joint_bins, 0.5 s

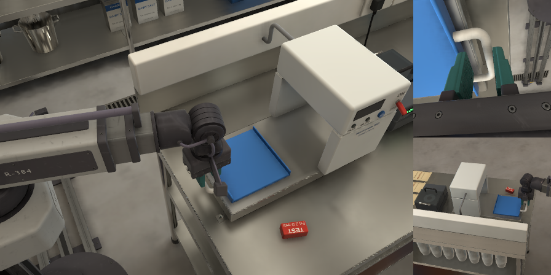R joints 17 29 18 0 -90 -106, 478 -131 98, 0 0 -100, -100 3 0, 28. Torso joints 661. Camera 246 -565 838, 30 56 -77, 88 -47 0

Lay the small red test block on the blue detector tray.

151 162 162 129 127 135 220 128
